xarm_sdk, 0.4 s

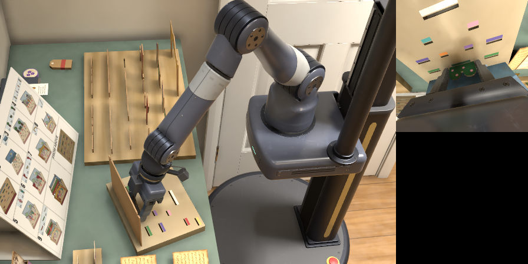R 526 249 42, 29 9 -95, -31 95 0, 63. Base. Camera 561 1105 1283, -14 -66 -74, -99 14 6
arm.set_servo_cartesian([526.3, 249.4, 41.6, -179.9, 18.0, -161.9])
arm.set_gripper_position(488)
base.move(0.0, 0.0, 0.0)

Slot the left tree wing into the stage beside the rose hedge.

arm.set_servo_cartesian([526.5, 249.7, 51.9, -179.9, 18.0, -161.9])
arm.set_gripper_position(564)
base.move(-0.2, 0.2, 0.0)
